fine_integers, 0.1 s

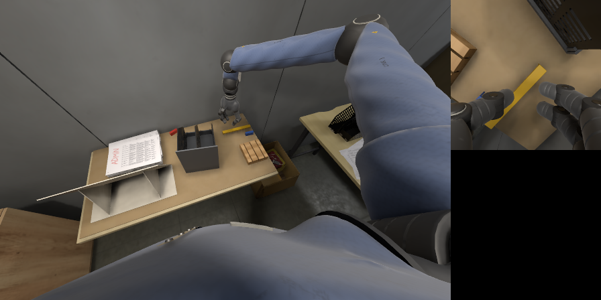R 797 -97 1048, 0 -1 -100, 63 77 -1, 32, tips 0 -28 177, 15 27 178, -15 27 178. Base. Head -5 56. Camera 130 -11 1733, 55 -5 -83, -9 -100 0
79736,-9667,104801,-10543,-29586,167,3237,0,-2807,17690,1517,2702,17843,-1517,2658,17836,0,0,0,-879,9788

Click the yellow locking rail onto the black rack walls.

80122,-9954,102856,-14470,-27911,-17,3283,0,-2819,17687,1517,2713,17837,-1517,2743,17868,2,5,-1,-874,9787
